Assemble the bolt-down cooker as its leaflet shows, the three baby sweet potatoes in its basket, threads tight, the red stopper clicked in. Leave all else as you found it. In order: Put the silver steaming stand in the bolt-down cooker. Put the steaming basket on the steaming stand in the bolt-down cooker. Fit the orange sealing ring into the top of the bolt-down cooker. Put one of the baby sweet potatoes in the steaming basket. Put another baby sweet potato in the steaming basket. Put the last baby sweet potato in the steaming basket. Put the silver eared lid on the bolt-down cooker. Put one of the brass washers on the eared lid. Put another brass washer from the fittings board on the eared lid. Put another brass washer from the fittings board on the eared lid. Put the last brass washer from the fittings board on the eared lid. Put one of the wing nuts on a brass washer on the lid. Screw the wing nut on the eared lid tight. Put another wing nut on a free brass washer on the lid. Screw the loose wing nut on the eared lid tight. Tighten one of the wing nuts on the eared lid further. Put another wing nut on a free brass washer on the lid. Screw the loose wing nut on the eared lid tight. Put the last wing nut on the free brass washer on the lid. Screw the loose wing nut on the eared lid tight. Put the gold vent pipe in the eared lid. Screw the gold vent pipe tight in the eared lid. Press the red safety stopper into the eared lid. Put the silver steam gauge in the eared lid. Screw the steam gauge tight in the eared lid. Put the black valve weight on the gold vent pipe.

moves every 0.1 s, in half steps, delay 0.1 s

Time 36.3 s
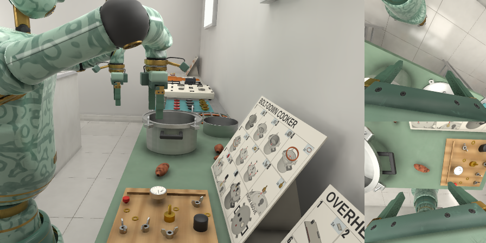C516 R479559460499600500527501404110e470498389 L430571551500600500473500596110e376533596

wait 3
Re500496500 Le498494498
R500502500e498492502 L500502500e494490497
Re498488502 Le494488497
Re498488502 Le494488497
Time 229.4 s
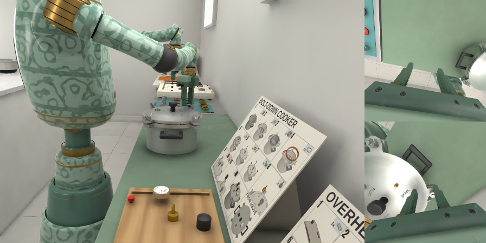C516 R508573556500600499555501583040e483519489 L489550613500600500501500400060e428505651

R544498475500492498500
R530498462500492498500
R511498458502492498500
R488500465500492500500
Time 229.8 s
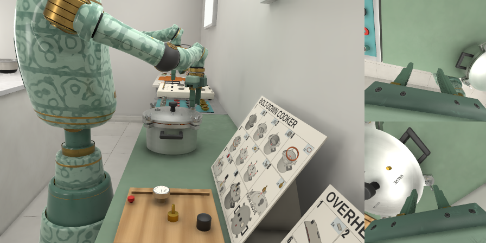C516 R515572551500600500549500587041e484518487 L489551613500600500501500400060e428505651

R469500473500492500500
R457502493500492500500
R455500511500490500500
R463500528498490502500
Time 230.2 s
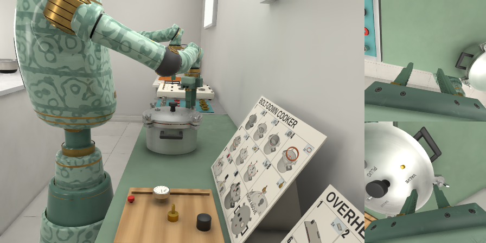C516 R510573547501600501545499589041e486521479 L489551613500600500501500400060e428505651

R476498539498490502500
R500498538500492502500
R519498530502492500500
R538498516502490500500
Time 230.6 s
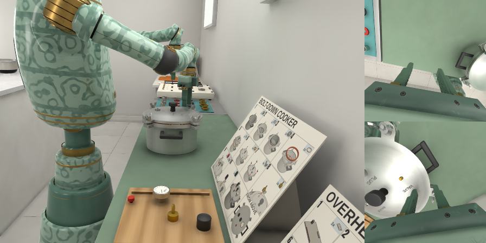C516 R507573554500600500538501593040e484520486 L489550613500600500501500400060e428505651

R548498501500490500500
R544498481500492498500
R533498474502494498487
R506498497502496498500
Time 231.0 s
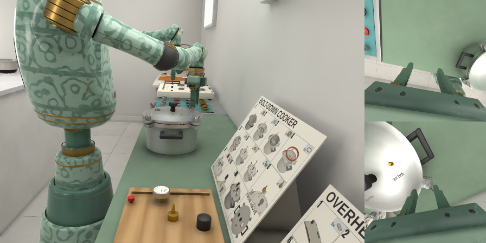C516 R515573553499600500531500595040e484517489 L489551613500600500501500400060e428505651

R481502526500498498497
R477512529
R487520513
R496516502
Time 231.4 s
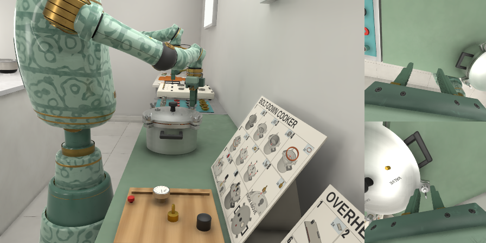C516 R513574556500600500530500596026e482517492 L489550613500600500501500400060e428505651

hold
hold
R500498500500500500474
R500498500
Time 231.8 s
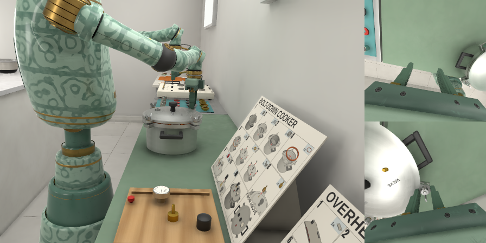C516 R513576557500600500530500595026e482518492 L489550613500600500501500400060e428505651

hold
hold
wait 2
R500498502502542500500
R500498502502584500500
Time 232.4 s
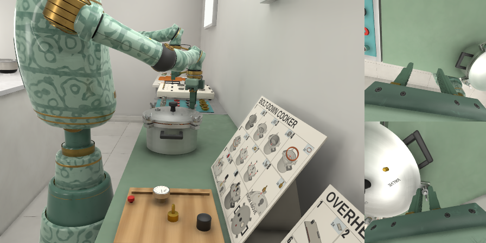C516 R513576556500600500530500595016e482518492 L489550613500600500501500400060e428505651

R500498502502598500500
R500498502502600500500
R500498502502600500500
R498498502502600500500
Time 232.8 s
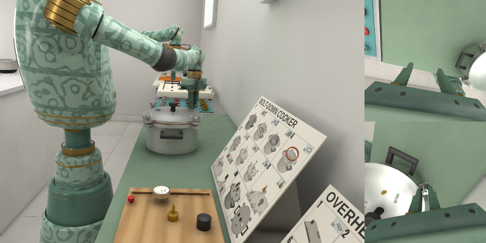C516 R513576557500600500583500555016e482518492 L489550613500600500501500400060e428505651

R498498502502600500500
R500498500502600500500
R500498498500598500500
R498498498500598500500
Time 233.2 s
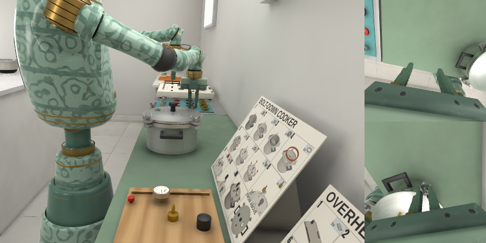C516 R513576557500600500598500482015e482518492 L489551613500600500501500400060e428505651

R498498500500600500500
R498498500502594500500
R498498500502560500500
hold
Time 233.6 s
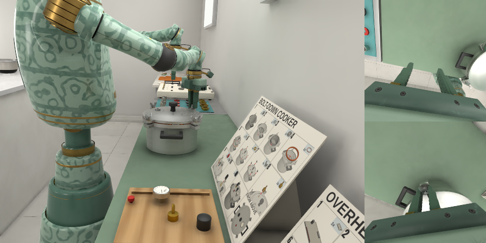C516 R513576557500600499563499422016e482518492 L489551613500600500501500400060e428505651

hold
R498498502502506500500
R498498502502506500515
R498498502502506500514
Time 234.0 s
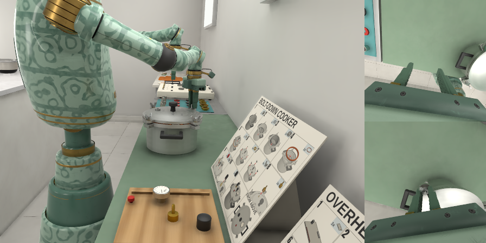C516 R513576557500600499556499417016e482518492 L489551613500600500501500400060e428505651

hold
hold
hold
hold
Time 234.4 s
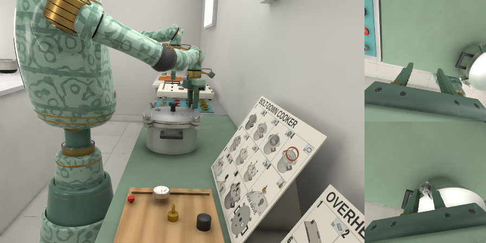C516 R513576557500600500554500416030e482518492 L489550613500600500501500400060e428505651

R500492498
R499462492
R498436478
R493448438498498502500
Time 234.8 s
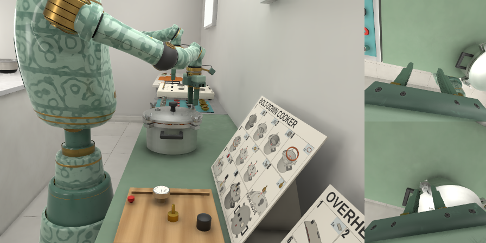C516 R513570556501600501554500416030e483517491 L489551613500600500501500400060e428505651

R489474397498498502500
R486492375
R486500371498498502505
R486502373498496502500
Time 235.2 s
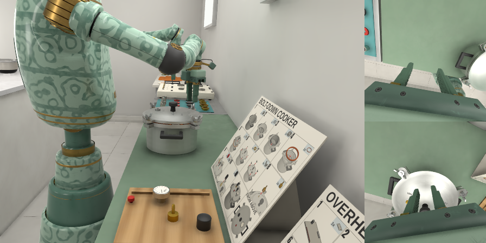C516 R511565534501600501555500416030e489518469 L489550613500600500501500400060e428505651

R486502375498496502497
R486504373
R486506373e467504383
R484516375498498502500e454512390
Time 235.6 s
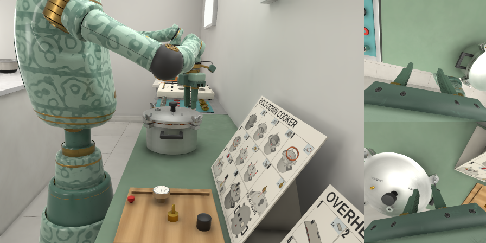C516 R508565510501600501556500417032e487519441 L489551613500600500501500400060e428505651

R486528375
R486536377498498502500
R487538379498498502505
R487536381500498502500
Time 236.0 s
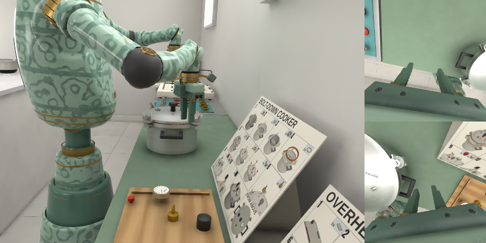C516 R504571479500600500558500418033e475521418 L489551613500600500501500400060e428505651

R487536381
R487538381500498500500
R487538381
R487536383
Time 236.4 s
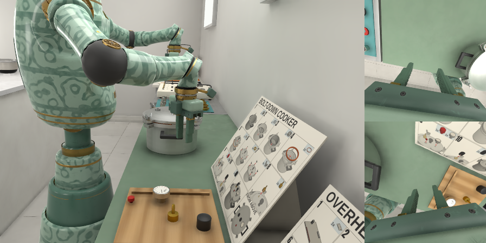C516 R501579453500600501559501419037e458517399 L489550613500600500501500400060e428505651

R487536383498498500503
R487536383
R487536383500498500496
R487536383
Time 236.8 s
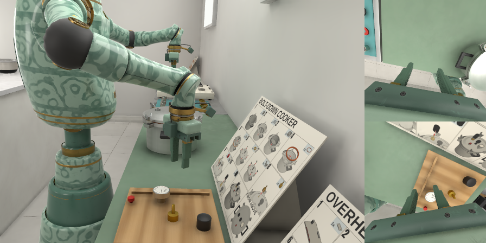C516 R498587427499600500560500420037e444508389 L489550613500600500501500400060e428505651

R487536383500498498500
R489532403
R490526429
R494514460
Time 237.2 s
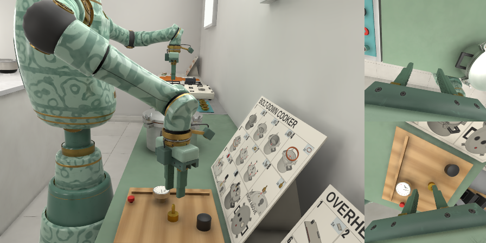C516 R495595404500600500561500421036e438501385 L489550613500600500501500400060e428505651

R499504488
hold
hold
hold
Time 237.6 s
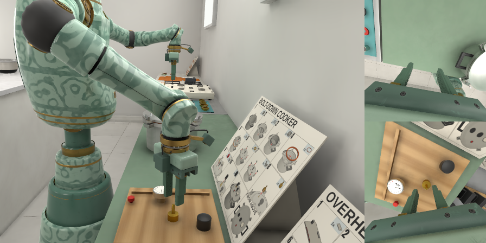C516 R495596400500600500561500421036e437501385 L489550613500600500501500400060e428505651

hold
R500524498
R502548496
R502554496
R500544498
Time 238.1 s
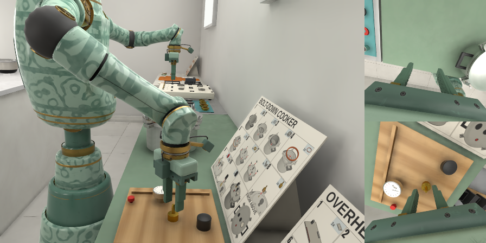C516 R495602400500600500561500421036e438505386 L489550613500600500501500400060e428505651

R498526500
R498508500
hold
hold
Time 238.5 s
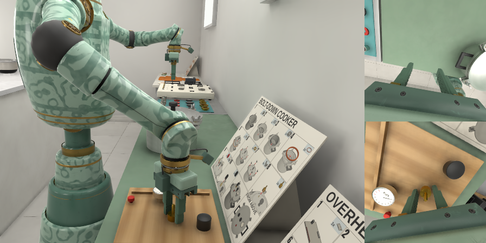C516 R495608400500600500561500421036e439509388 L489550613500600500501500400060e428505651

R500498500500500500464
hold
hold
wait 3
R498470516500476500500
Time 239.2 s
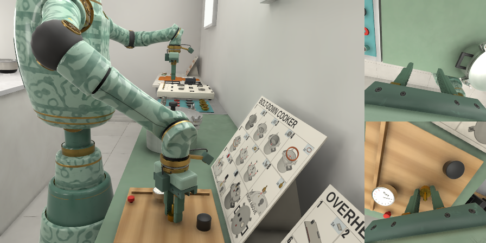C516 R495608400500600500561500421026e439509388 L489550613500600500501500400060e428505651

R498442536500450500500
R496438559500424500500
R496450575500402500500
R499462579500394498500
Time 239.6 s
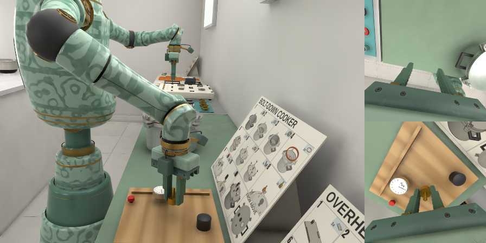C516 R495598407500600500585500447026e439504386 L489550613500600500501500400060e428505651

R497468581500392498500
R497472581500392500500
R497472581500394500500
R497470583500392500500
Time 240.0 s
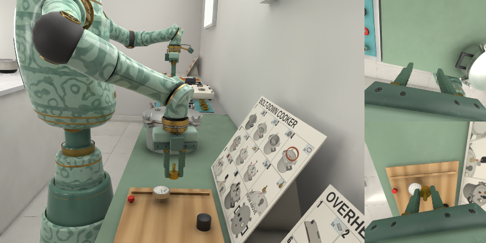C516 R494591425500600500596500527026e441507387 L489550613500600500501500400060e428505651

R497472581500392500500
R497474581500394500500
R497472581500394498500
R497470583502392498500
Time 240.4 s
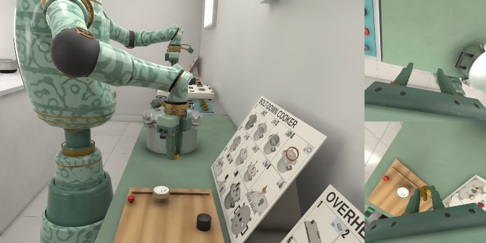C516 R494585443500600499545501589026e447513392 L489550613500600500501500400060e428505651

R495472581500392500500
R495472581500392500500
R497470581500392500500
R497470583500392500500
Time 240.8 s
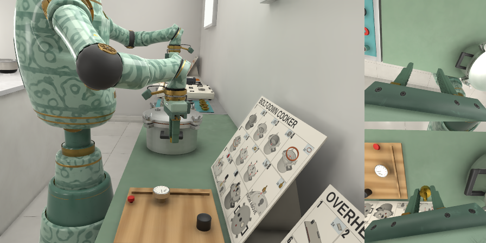C516 R493579461500600500465500594026e456520400 L489550613500600500501500400060e428505651

R497472581500392500500
R497472581500392500500
R495470585500398500500
R495466597502424500500
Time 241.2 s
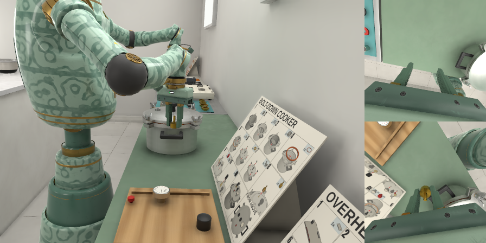C516 R493573479500600500407500537026e468525413 L489550613500600500501500400060e428505651

R496460609502454500500e561500598
R495458617500478500500e562488610
R493460617e557476612
R495462617e545472614
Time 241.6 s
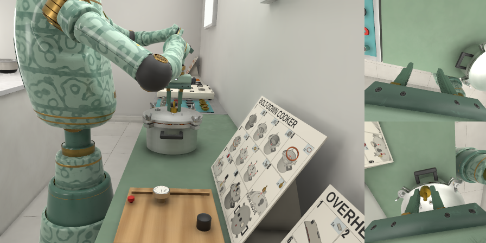C516 R493565503500600500400500497026e482524434 L489550613500600500501500400060e428505651

R495468619e531474617
R493480621e515484619
R493494619e499496617
R495504603502502498500e489504600
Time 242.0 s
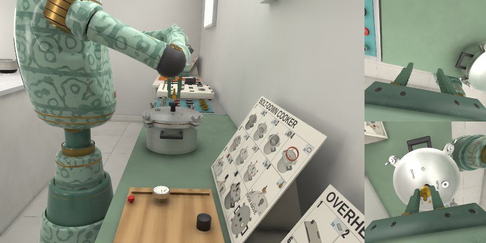C516 R492559530499600499400499496026e489518460 L489550613500600500501500400060e428505651

R496508577
R498508540
hold
R500500498
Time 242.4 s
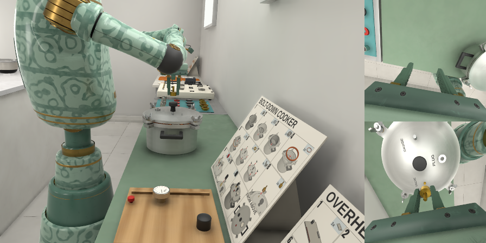C516 R491560547500600499400500496026e487519477 L489551613500600500501500400060e428505651

hold
R500504500500500500500
R500518500
R500532498
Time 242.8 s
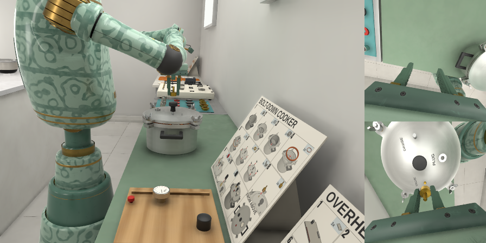C516 R491561547500600500400500497026e487519477 L489550613500600500501500400060e428505651

R500540498
R500540498
R500530498
R500518498
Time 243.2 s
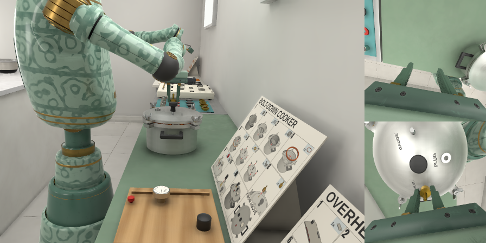C516 R491569547500600500400500497026e484525477 L489550613500600500501500400060e428505651

R500508500
hold
hold
hold
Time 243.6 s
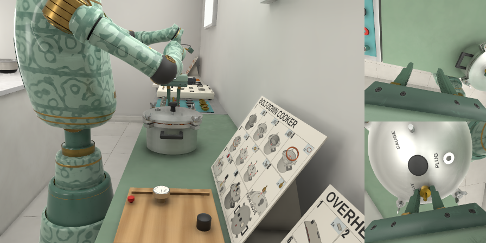C516 R492572546500600500400500497026e483527477 L489550613500600500501500400060e428505651

hold
R500502500502528500500
R500504500502560500500e500500498
R500502500500584500500
R500500500500602500500
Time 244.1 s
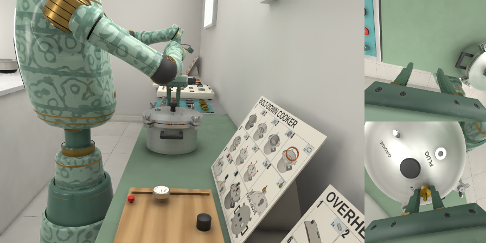C516 R491572546500600500404500527026e483527476 L489550613500600500501500400060e428505651

R500500500502610500500
R500500500502610500500e508490497
R500500500500610500500
R502500500500610500500
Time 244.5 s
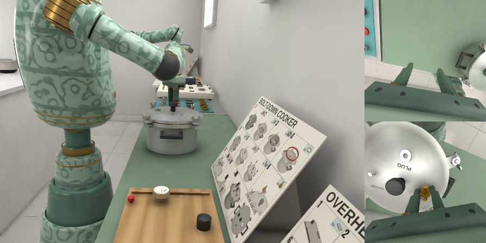C516 R491572547500600500455500589026e485524476 L489551613500600500501500400060e428505651

R502500500502610500500
R502500498502610500500e506488497
R502500498502610500500
R502500498502612500500
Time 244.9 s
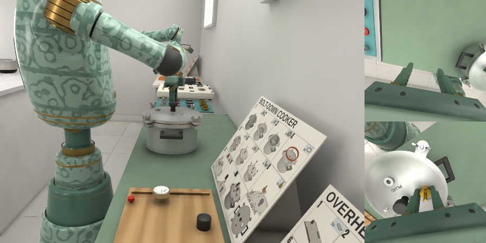C516 R491572547500600500526500597026e487520475 L489550613500600500501500400060e428505651

R502500498500610500500
R502500498500610500500
R502500496500610500500e506486497
R502500496500610500500
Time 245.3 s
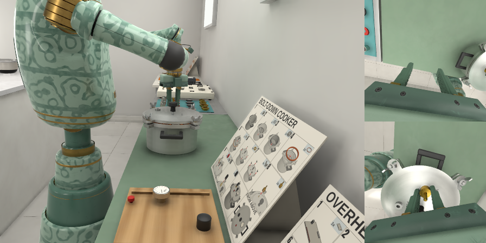C516 R491572547500600500594500535026e489516475 L489551613500600500501500400060e428505651

R502500496500610500500
R500500496500610500500
R500500496500610500500
R500498496500610500500e506486499
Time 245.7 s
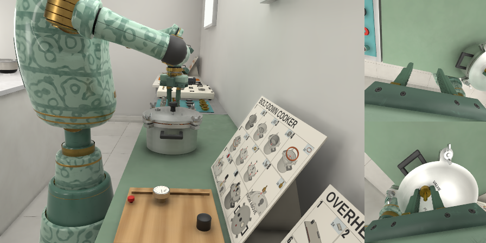C516 R492572547500600500588500453026e490512475 L489551613500600500501500400060e428504651

R500498496500610500500
R500498496500610500500
R500498496500608500500
R500498496500602500500
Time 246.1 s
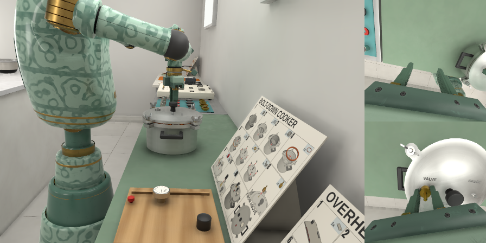C516 R492572547500600500524500403026e491508476 L489550613500600500501500400060e428505651

R500498496500564498500
hold
R500498496500502500500
hold
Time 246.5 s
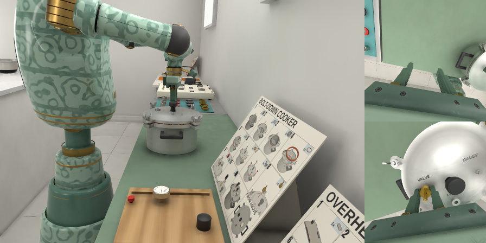C516 R492572547500600500485500401026e492504476 L489551613500600500501500400060e428505651

R500498496500500500514
R500498496500500500510
hold
R498500500
R498500500500490500500
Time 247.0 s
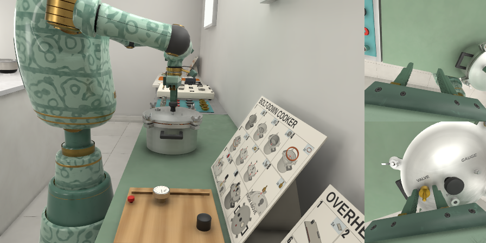C516 R492572546500600500485500401036e492504476 L489550613500600500501500400060e428505651

R498500500500452500500
R500498500500414500500e494524497
R500500500500398500500
R500500500498394500500
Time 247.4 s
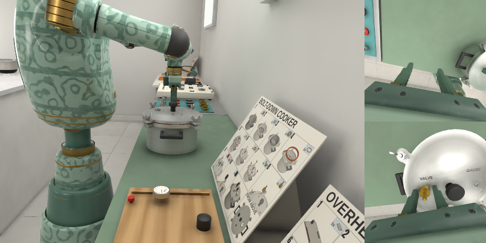C516 R492572547500600500520500402036e492507475 L489550613500600500501500400060e428504651

R498500500498392500500
R498500500500392500500
R500500498500392500500
R500498498500392500500
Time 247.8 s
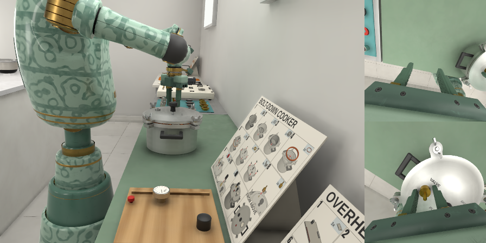C516 R491572547500600500585500448036e490511475 L489551613500600500501500400060e428504651

R498498500500394500500e492522501
R498500500500392498500
R498500500500392498500
R500498500500392500500
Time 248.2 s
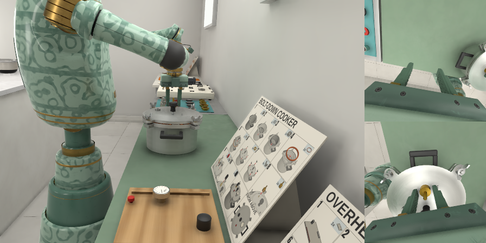C516 R491572546500600500596500528036e489515475 L489551613500600500501500400060e428504651

R500500500498392500500
R500500500500392498500e490522503
R498500500500392500500
R500498500500392500500
